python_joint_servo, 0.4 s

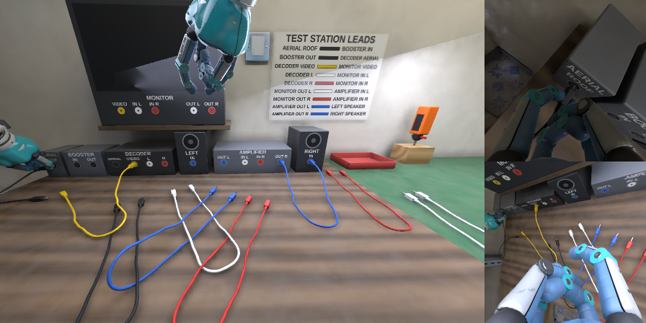R joints 104 34 -76 103 -107 60 56, 477 71 1084, 47 45 -75, -55 -52 -66, 0, tips 0 16 97, 15 0 123, 0 -16 72, -15 0 123. L joints 59 69 -72 53 -97 33 2, 637 622 871, 63 19 -75, 78 -9 63, 0, tips 0 -16 97, 10 0 123, 0 16 72, -10 0 122. Torso joints 427. Base. Head 0 20. Camera 169 0 1060, 94 0 -34, 0 -100 0
right.servo_j([1.810, 0.597, -1.329, 1.794, -1.872, 1.051, 0.980])
right.gripper.move(0.000)
right.move_thumb(0.000, 0.016, 0.097)
right.move_index(0.015, 0.000, 0.123)
right.move_middle(0.000, -0.016, 0.072)
right.move_ring(-0.015, 0.000, 0.123)
left.servo_j([1.027, 1.205, -1.255, 0.927, -1.685, 0.568, 0.037])
left.gripper.move(0.000)
left.move_thumb(0.000, -0.016, 0.097)
left.move_index(0.010, 0.000, 0.123)
left.move_middle(0.000, 0.016, 0.072)
left.move_ring(-0.010, 0.000, 0.122)
torso.move(0.427)
base.move(0.000, 0.000, 0.000)
head.move(0.002, 0.352)

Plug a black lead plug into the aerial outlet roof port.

right.servo_j([1.810, 0.597, -1.329, 1.793, -1.871, 1.051, 0.979])
right.move_thumb(0.000, 0.024, 0.085)
right.move_middle(0.000, -0.017, 0.080)
left.servo_j([1.024, 1.207, -1.256, 0.933, -1.691, 0.561, 0.045])
left.move_thumb(0.000, -0.023, 0.085)
left.move_index(0.018, 0.000, 0.123)
left.move_middle(0.000, 0.017, 0.079)
left.move_ring(-0.018, 0.000, 0.122)
